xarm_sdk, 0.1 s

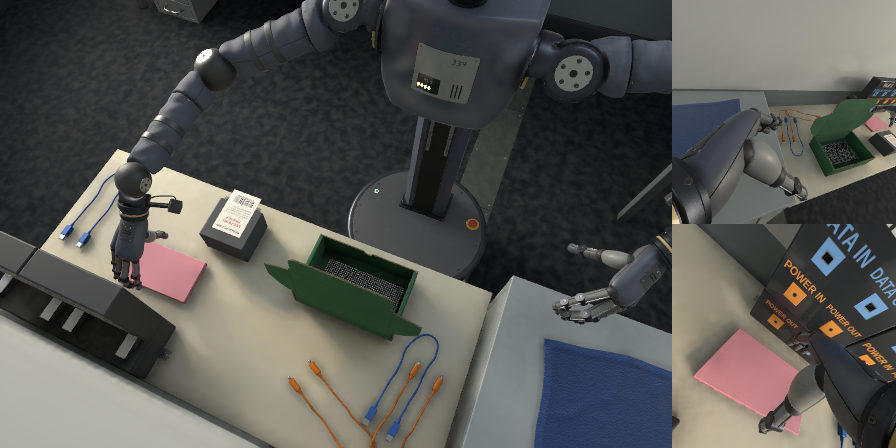R 641 -512 60, 0 0 -100, 100 7 0, 96, tips 15 -21 119, 21 114 119, 4 115 120, -12 115 117, -28 112 97. L 430 322 301, 0 -74 -67, -100 0 0, 96, tips 15 12 123, 21 -106 124, 4 -106 125, -12 -107 122, -28 -104 102. Base. Camera 837 98 1082, -40 -21 -89, -40 91 -4
right.set_servo_cartesian([640.6, -511.7, 59.6, -179.9, 0.1, 94.3])
right.set_gripper_position(850)
right.move_thumb(15.4, -20.7, 118.9)
right.move_index(21.1, 114.2, 119.4)
right.move_middle(3.6, 114.8, 120.0)
right.move_ring(-12.3, 114.6, 117.0)
right.move_little(-28.2, 112.3, 96.6)
left.set_servo_cartesian([429.8, 322.2, 300.8, -179.8, -48.1, -90.0])
left.set_gripper_position(850)
left.move_thumb(15.1, 12.0, 123.1)
left.move_index(21.1, -105.7, 124.2)
left.move_middle(4.0, -106.2, 125.3)
left.move_ring(-12.5, -106.9, 121.5)
left.move_little(-28.1, -104.4, 102.2)
base.move(0.0, 0.0, 0.0)

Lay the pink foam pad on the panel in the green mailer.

right.set_servo_cartesian([641.5, -504.1, 31.7, -180.0, 0.0, 92.3])
right.move_thumb(13.4, -24.7, 115.9)
right.move_index(21.1, 118.4, 116.3)
right.move_middle(3.7, 119.3, 117.1)
right.move_ring(-12.3, 119.6, 114.0)
right.move_little(-28.2, 116.3, 92.6)
left.set_servo_cartesian([430.1, 322.3, 300.7, -179.8, -48.1, -90.0])
